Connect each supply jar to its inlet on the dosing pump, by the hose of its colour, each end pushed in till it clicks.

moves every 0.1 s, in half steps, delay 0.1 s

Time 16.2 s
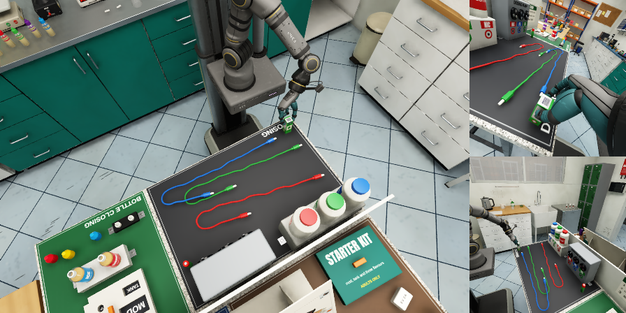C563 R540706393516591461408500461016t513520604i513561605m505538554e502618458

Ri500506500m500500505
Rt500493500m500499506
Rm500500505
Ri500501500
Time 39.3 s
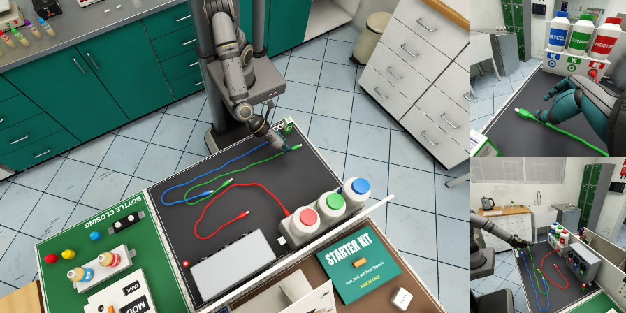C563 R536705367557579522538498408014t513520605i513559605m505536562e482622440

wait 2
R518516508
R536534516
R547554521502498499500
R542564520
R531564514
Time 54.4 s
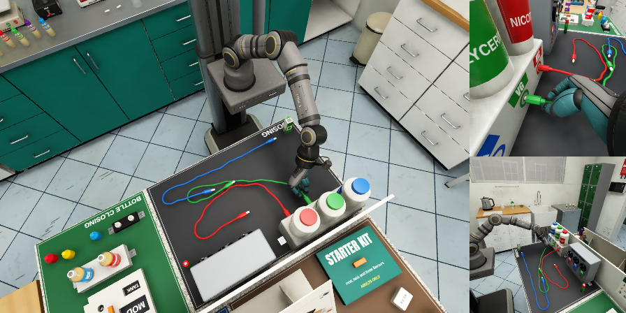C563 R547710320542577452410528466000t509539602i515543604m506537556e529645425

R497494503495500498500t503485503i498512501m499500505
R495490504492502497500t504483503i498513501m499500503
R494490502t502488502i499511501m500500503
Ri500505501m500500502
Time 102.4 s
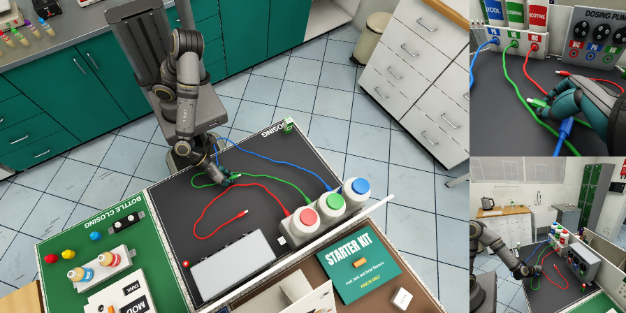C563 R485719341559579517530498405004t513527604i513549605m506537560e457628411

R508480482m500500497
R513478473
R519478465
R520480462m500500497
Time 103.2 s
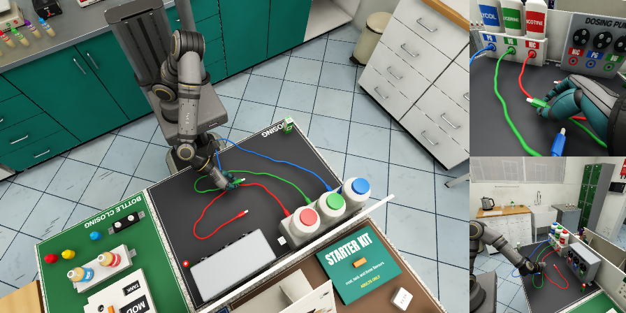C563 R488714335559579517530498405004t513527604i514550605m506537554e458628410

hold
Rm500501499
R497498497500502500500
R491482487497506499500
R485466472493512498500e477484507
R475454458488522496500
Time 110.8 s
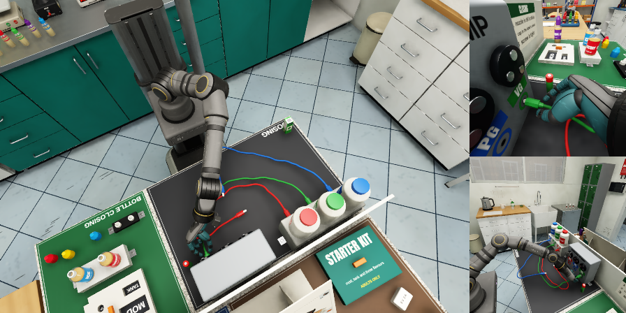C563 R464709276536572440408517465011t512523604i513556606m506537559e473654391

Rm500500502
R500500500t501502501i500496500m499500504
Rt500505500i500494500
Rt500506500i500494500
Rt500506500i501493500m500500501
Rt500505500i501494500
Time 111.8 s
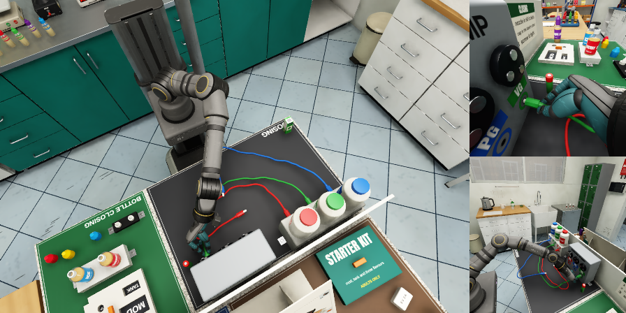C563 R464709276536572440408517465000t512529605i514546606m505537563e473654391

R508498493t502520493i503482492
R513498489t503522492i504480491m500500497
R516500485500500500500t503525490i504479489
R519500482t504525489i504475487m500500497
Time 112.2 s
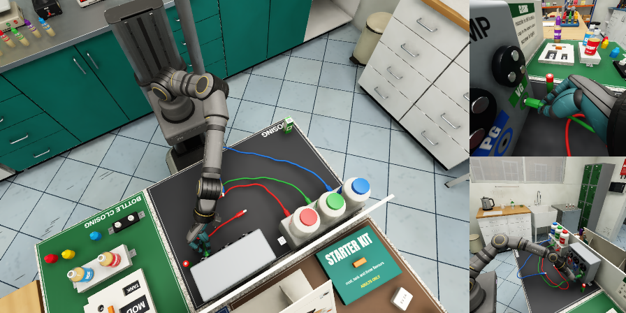C563 R465709275536572440408517466000t511531605i514545606m505537559e473655390

R520500479500500500500t505526488i506473486
R524498478m500500497
R526498477
R529500476
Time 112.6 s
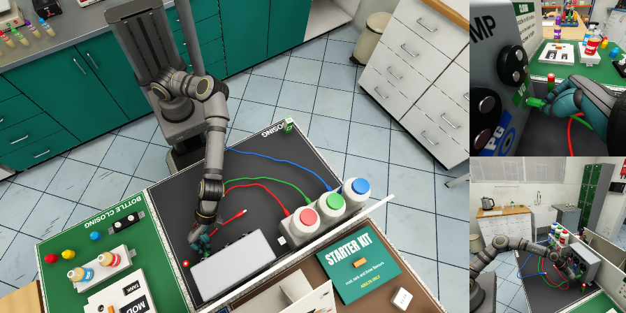C563 R466709274535573441407517467000t510534604i513547606m505537556e473657389

Rm500500498
R525500482
hold
Rm500501499
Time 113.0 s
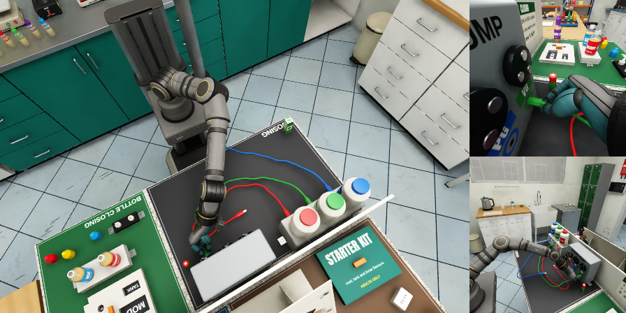C563 R466709274534573441407517468000t510536603i513549607m505537554e473658388

hold
hold
R511500489
R501500497
R496500501
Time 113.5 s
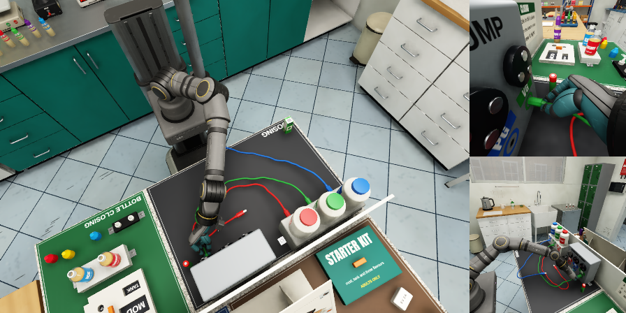C563 R466709274534573441407517468000t510536603i513549607m505538553e473657389

R491500504
hold
R492500501
hold
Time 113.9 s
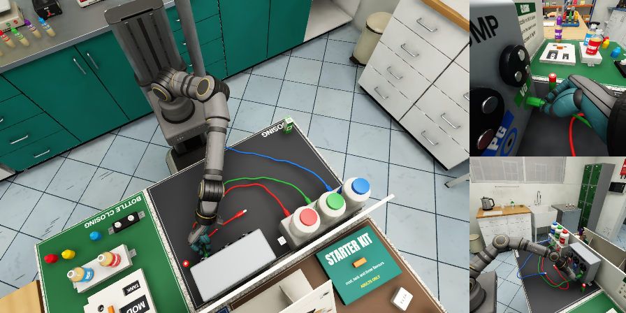C563 R465710274535572440408517466000t510535604i513546606m505538553e473656390

Rt505520491i505475488m500500499
R496496501t505522490i505474487
Rt505523489i505473486
Ri505474487
Rt504515494i503482492m500499502
Rt503499499i500500498m500499505
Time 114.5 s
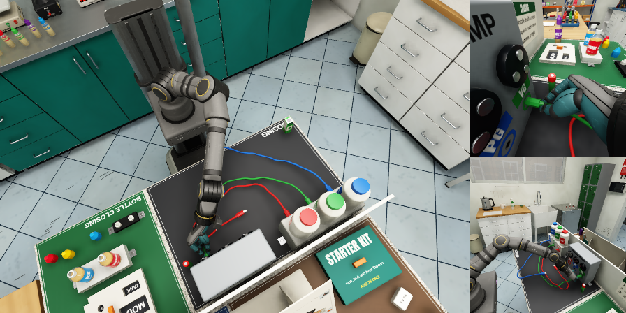C563 R465710274535572440408517466000t510533604i514545606m505537553e473656389

Rt503488500i499512499m500499509
Rt503487500i499514499
Rt502487500i498514499
Rt500494500i499506500m500500502
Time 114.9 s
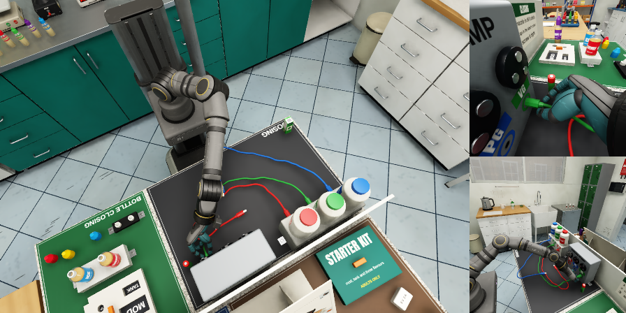C563 R465709274535572440408517466015t513520604i513559605m505537561e473656390

Rt500499500
R499496503i500499501m500500501
R496474517
R495450536
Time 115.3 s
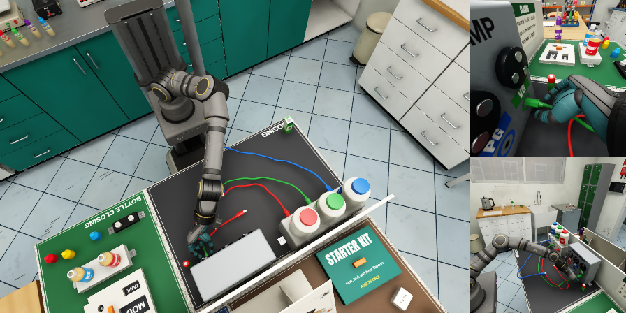C563 R465708275535572440408517466015t513520604i513559605m505536562e473655390

R499436569501504504500i500499500
R508436598502508506500
R517448622502514510500
R523460633502518512500
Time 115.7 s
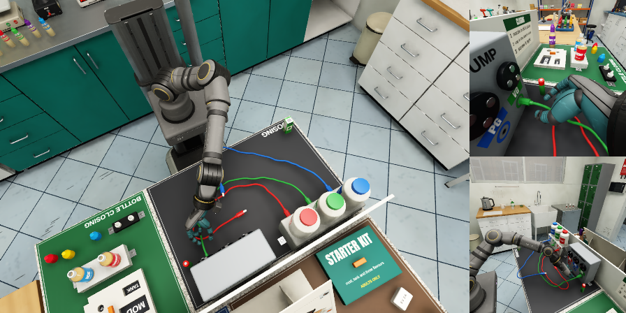C563 R465699288532573440406515469015t513520604i513559605m505537562e476648404

R526478640503520514500
R529492641504520516500
R529506643504522516500e525532627
R529516641505522518500
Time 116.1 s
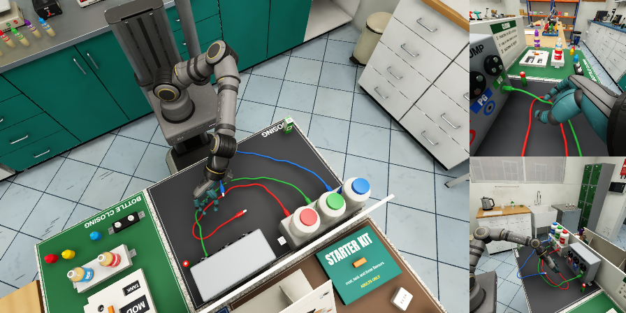C563 R470697311520576438403508479015t513520604i513559605m505537562e482651425

R528528639504522516500
R526536636504520516500
R524538624502516512500
R519536606502512510500e484526581
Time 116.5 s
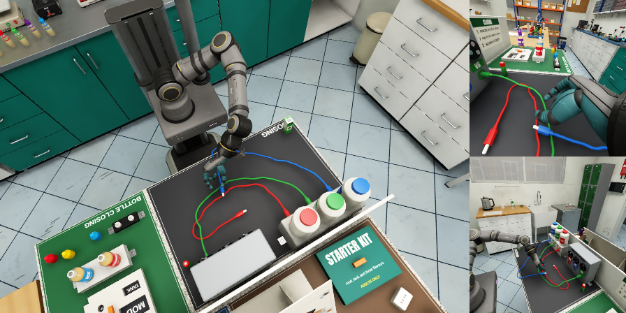C563 R474701332507578438401501490015t513520604i513559605m505537562e483658443

R512524570
R504514537
hold
R499502503
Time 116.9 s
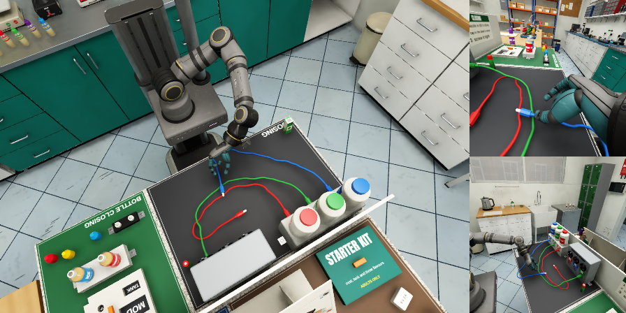C563 R475705341503579438400498493015t513520604i513559605m505537562e481659450

hold
hold
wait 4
R497512482500486500500
R498522467502472499500
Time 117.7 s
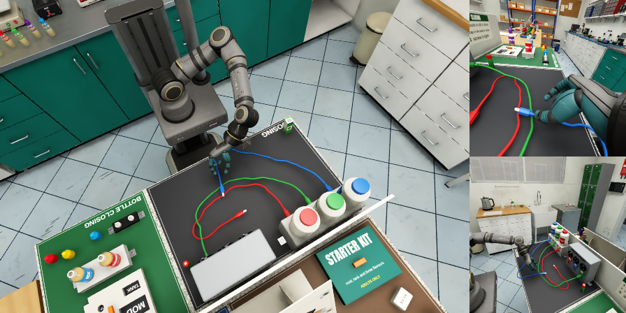C563 R475705341503579438400498492015t513520604i513559605m505537562e481659449

R496530456502460499500
R495532455502456499500
R495540459500456500500
R495546464499460498500
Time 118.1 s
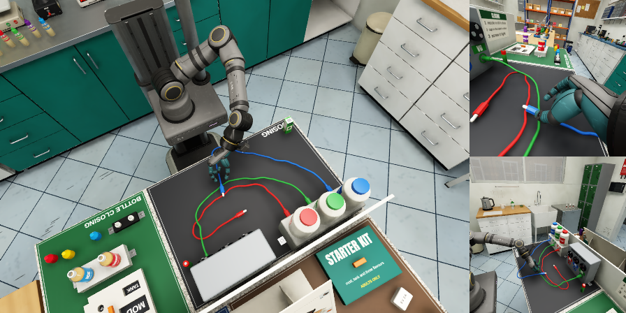C563 R475709335516579441404498472015t513520604i513559605m505537562e480655447

R496550474
R496548484499486498500
R499534492500494500500
hold
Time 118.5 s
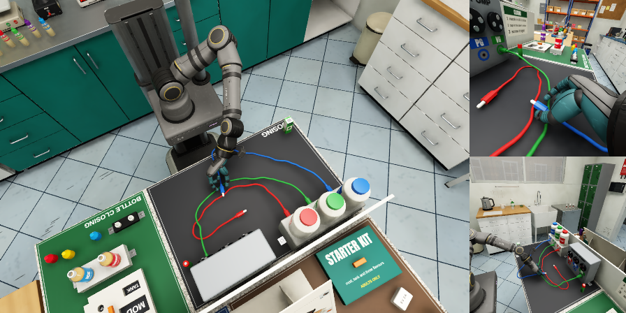C563 R475717331524579444409498459015t513520604i513559605m505537562e481654443

hold
hold
hold
Rt500504500i500495500
hold
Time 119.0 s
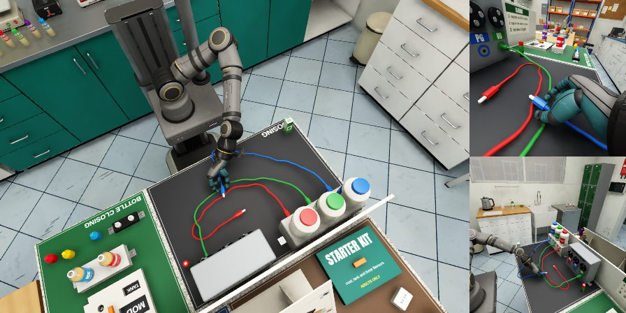C563 R475718331524579444409498458014t513521604i513558606m505537562e482655443

Ri500494500
Rt499503500i500493499
Rt499503500i500492499
Rt500503500i500497499
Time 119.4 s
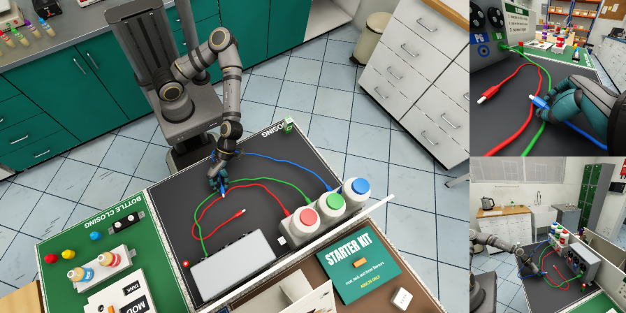C563 R475718331524579444409498458008t513525604i513554606m505537562e482655443

Rt500503500
Rt500504500
hold
Rt500503499i500494499
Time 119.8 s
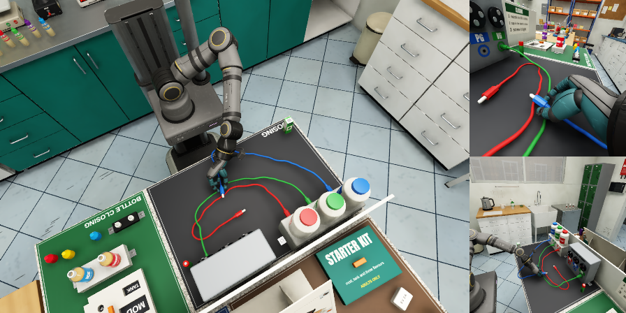C563 R475718331524579444409498458005t513528604i513555605m505537562e482655443

Rt501513495i502484495m500500498
Rt502522491i504475490m500500497
Rt503524489i505474488
Rm500500497
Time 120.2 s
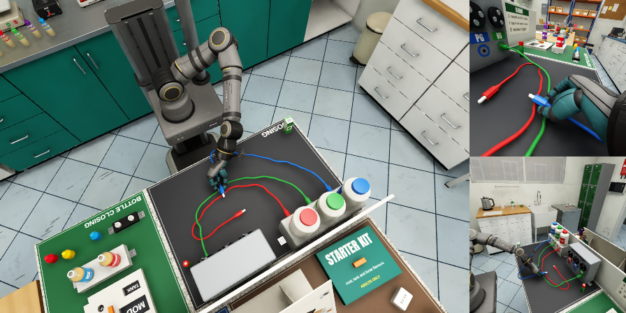C563 R475719331524579444409498458000t513537601i515543602m505537560e482655443

Rt501510496i501490496m500500497
Rt501502499i500497499
Rt501503499m500500497
Rt501504499i501495498
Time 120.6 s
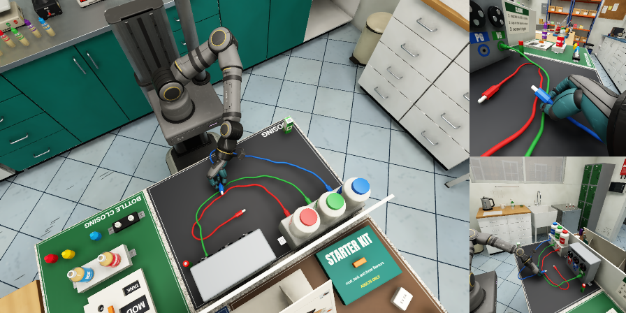C563 R475719331524579444409498458000t513536602i514544603m505537557e482655443

R499496498m500500498
R499488498m500500498
R499478498m500500498
R497468499
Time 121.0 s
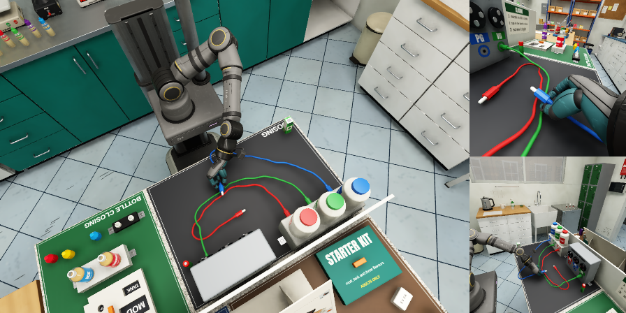C563 R475717331524579444409498458000t512536602i514544603m505537554e481654443

R497468499t500496502i499505502m500500508
R497478499t500498502i499502502
hold
R499496498t501502501i500498501m500500503
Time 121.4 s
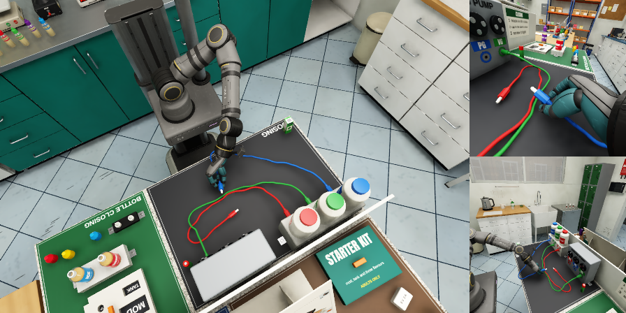C563 R475713331524579444409498458000t512533604i514547605m505537561e480652444

Rt501504500i501496500
Rt501500500i501497500
Rt501508497i501492497m500500499
Rt502513495i502487494m500500497
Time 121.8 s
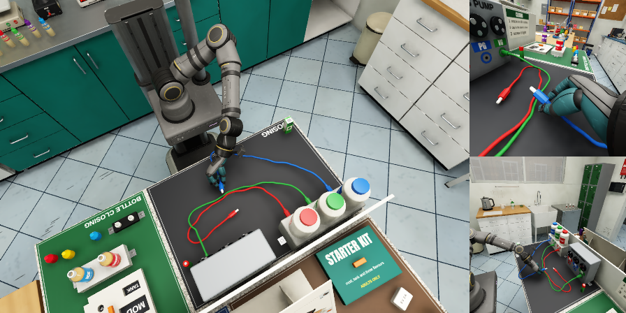C563 R475713331524579444409498458000t512534605i514545606m505537562e480652444

R497502508t502515493i502486493
R494504517t502516494i503486494m500500497
R492512524m500500497
R492518529i503486494
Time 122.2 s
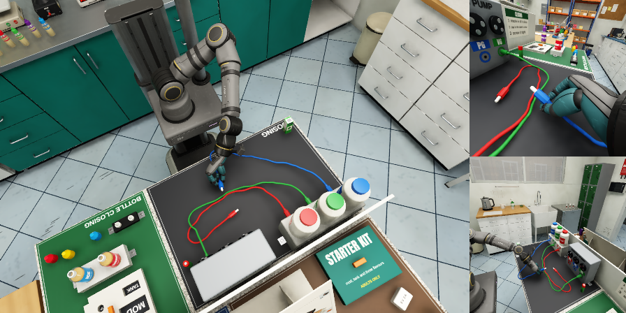C563 R475714333525579444409498458000t511536603i514543605m505537559e479653446

R492526524m500500497
R495530519t503510496i502490496
R495526510m500500497
hold
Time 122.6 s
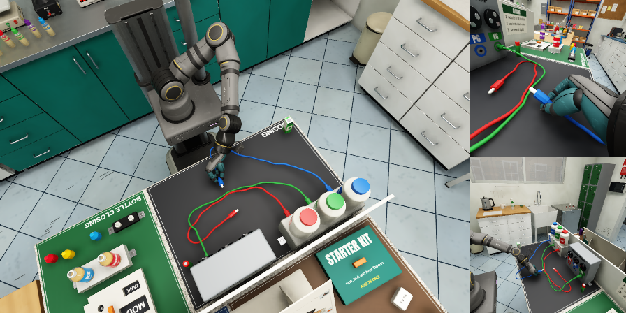C563 R474718337524579444409498458000t510537603i514544605m506537555e479654449

Rm500500498
Rm500501498
hold
Rt503512495i502487494
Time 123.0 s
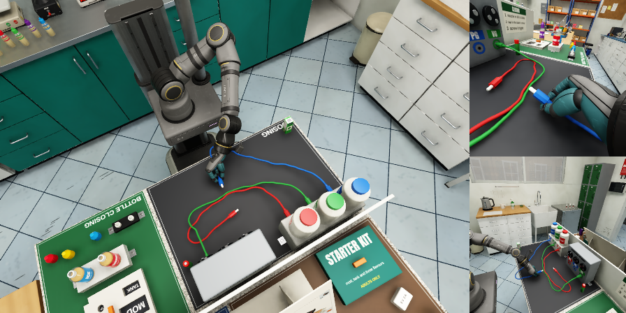C563 R474719337524579444409498458000t511537603i514544605m506538553e479655449

Rt503514494i502486493
Rt503509496i501490495m500500501
Rt502496500i499503500m500500505
Rt501486501i498513501m500498507
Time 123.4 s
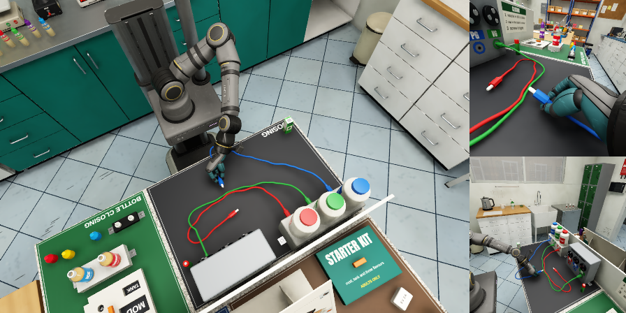C563 R474719337524579444409498458000t511536603i514544604m506538554e479655449

Rt501484502i498515501m500499504
Rt501485501m500500502
Rt500489500i499505500m500500502
Rt500492500
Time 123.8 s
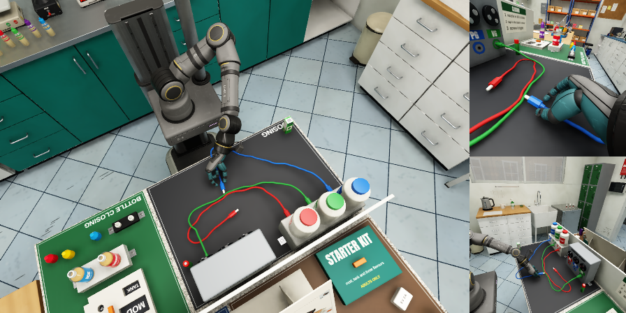C563 R474719337524579444409498458015t513520604i513558605m506536560e479655449

Rt499495500
Rm500500502
hold
Rt499499500
Rt499500500
Rt498501500
Rt498502500
hold
Rt498503501
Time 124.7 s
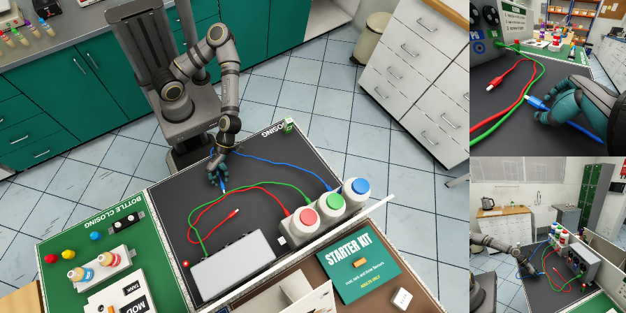C563 R474719337525579444409498458016t513518605i513558605m506536562e479655449

hold
Rt498503500
hold
Rt498503499
Rt498503499
R500502494500506500500
R502502489500514500500
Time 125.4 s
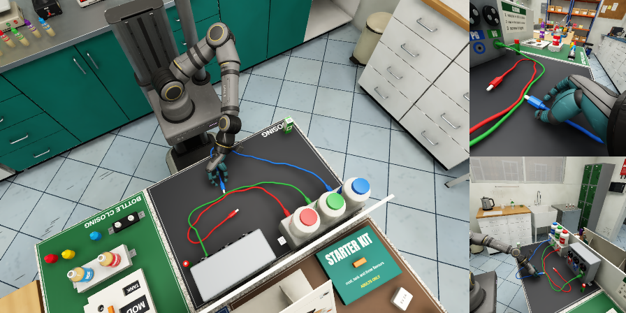C563 R474719337524579444409499459014t513521604i513558605m506536562e479655449

R505502485500520500500
R506504483500524500500t499501500
R505504485500518500500
R503504490500512500500
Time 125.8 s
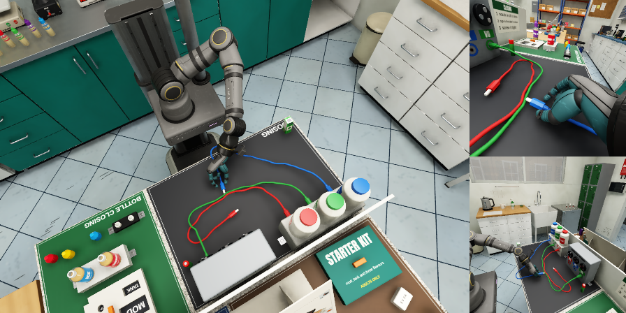C563 R475719335518579441405499470012t512523604i513558605m506536562e482659447

Rt499499500
Rt499498501
hold
Rt500497501
Rt499500500i500498500
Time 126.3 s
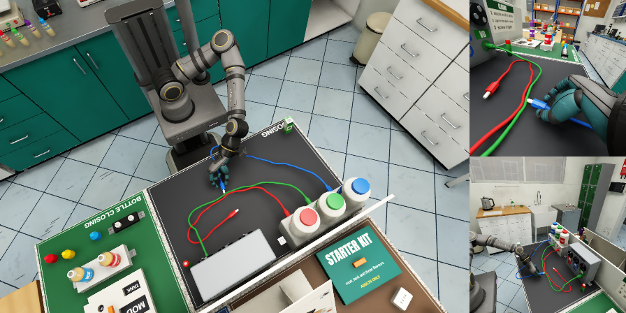C563 R475719335517579441404499471012t513523605i513558605m506536562e483660446

Rt500505500i500495500
hold
Ri500495500
Rt499505500i501495500
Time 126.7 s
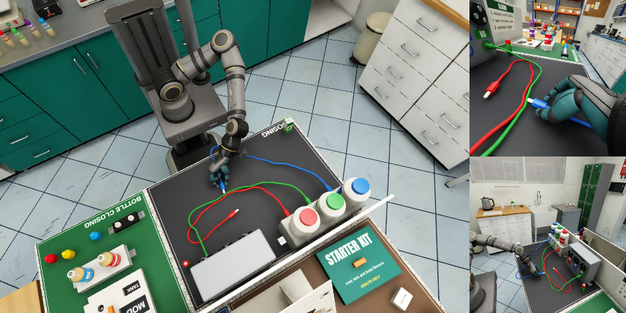C563 R475719335517579441404499471007t514525605i513554605m506536562e483660446

Rt499505500i501495500
Rt499504499i501496499
Rt500514495i502487495m500500499
Rt501524490i504479490m500500497
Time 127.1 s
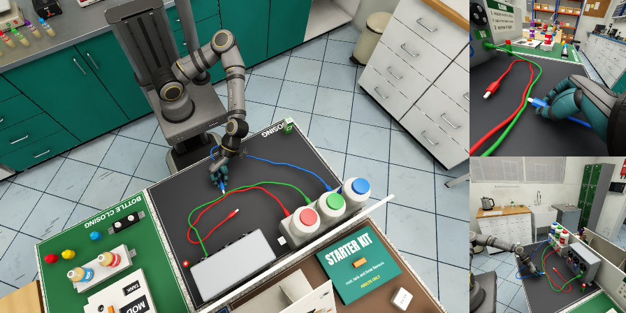C563 R475719335517579441404499471005t514526605i513551606m506536562e483660446

Rt501527487i504476488
Rt502527487i505476488m500500497
Rt501527488m500500497
Rt501526488
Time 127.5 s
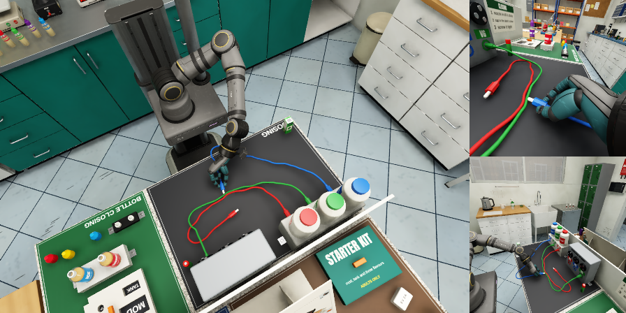C563 R475719335517579441404499471002t515528604i513550605m506536559e483660446

Rm500500497
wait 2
R499498498m500500498
R500480494
R500456489t501525489i504477489m500501498
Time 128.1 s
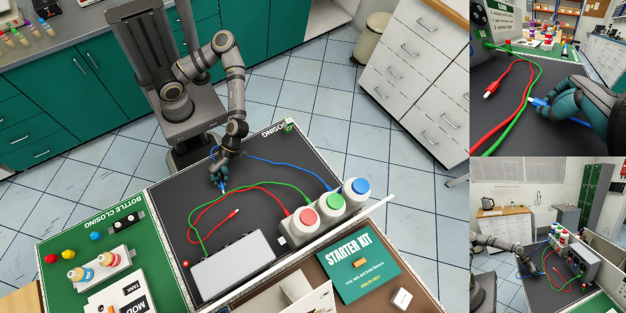C563 R475719335517579441404498471003t514528604i513550605m506537555e483660446

R498424477503496497500t500517494i503484494
R497400465504492494500t500512496i502489496m500501499
R492398441508490493500
R491408416509488490500t501513495i501487495
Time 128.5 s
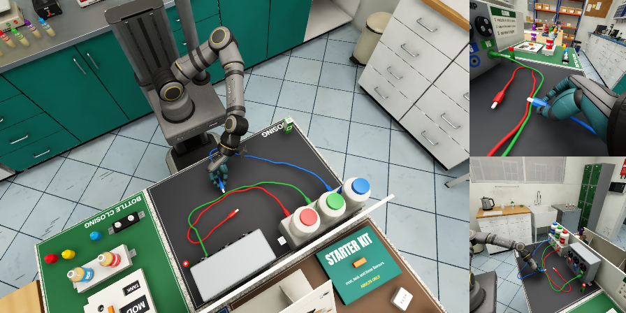C563 R475707331519580443405501469004t514528604i514551605m506538553e480652443

R488434391510486488500t501516495i502484494
R486460375510486488500t502519493i503481492
R487486366510484488500t502521492i504479491
R492506364508484488500t502524490i504477489
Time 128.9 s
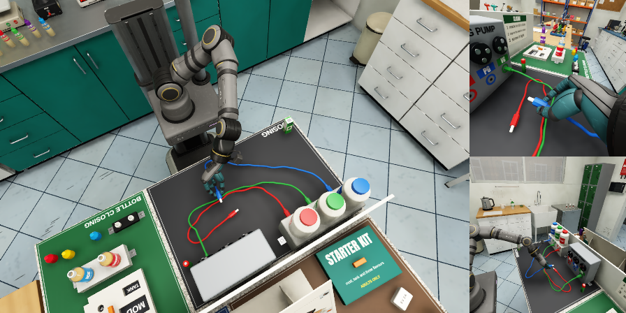C563 R474698315528582449408508463003t514528604i513551605m506538553e477643424

R500528367508486488500t503526489i505474488
R509546374506488489500
R515556394505492492500e484536386
R516558414504494494500e489542410
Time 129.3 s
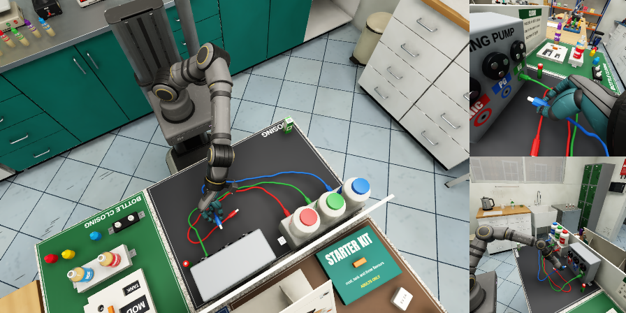C563 R475703292536582456412516456003t514529604i513551605m506538553e474645403

R513544446
R508528471
Rt502524489i504476488
R500506496499500498500t501517494i503483493
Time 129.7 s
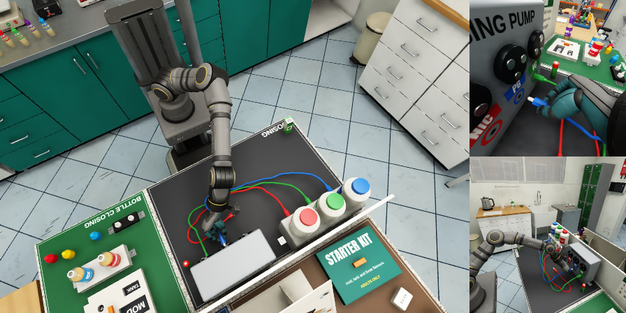C563 R477708285538582457412517455003t514529604i514551605m506538553e473650396

Rt501512496i502488496
hold
R498500501t501512496
hold
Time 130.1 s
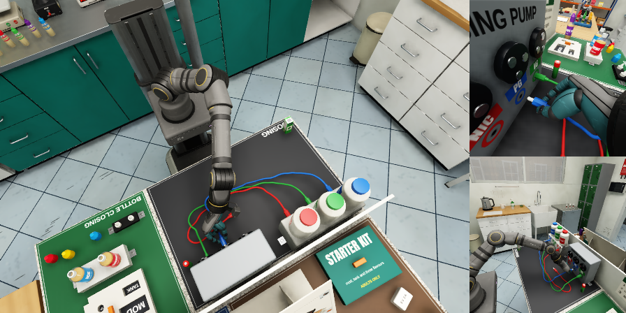C563 R477709285538582457412518455004t514528605i514551606m506538553e473650395

hold
R499498498
hold
hold
hold
